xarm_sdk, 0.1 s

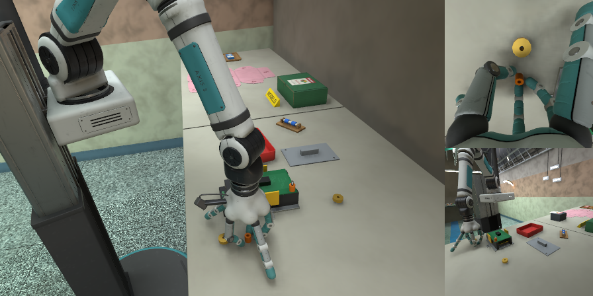R 293 -420 15, 0 0 -100, 98 17 0, 26, tips 0 -21 146, 110 -36 132, 13 17 147, -12 17 146, -111 -36 131. Base. Camera 63 -825 555, 36 77 -52, 88 -47 -9
arm.set_servo_cartesian([293.2, -419.8, 15.3, 179.9, 0.1, 100.0])
arm.set_gripper_position(139)
arm.move_thumb(0.0, -20.8, 146.1)
arm.move_index(109.9, -35.8, 131.9)
arm.move_middle(12.6, 16.8, 146.5)
arm.move_ring(-12.3, 17.0, 146.3)
arm.move_little(-110.9, -36.3, 131.0)
base.move(0.0, 0.0, 0.0)

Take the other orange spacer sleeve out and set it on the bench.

arm.set_servo_cartesian([293.9, -420.0, 34.2, 180.0, 0.1, 100.1])
arm.move_thumb(0.0, -20.5, 146.1)
arm.move_index(112.9, -36.8, 129.4)
arm.move_middle(12.7, 17.6, 146.7)
arm.move_ring(-12.1, 17.0, 146.4)
arm.move_little(-112.9, -36.3, 128.9)
base.move(0.0, 0.2, 0.0)
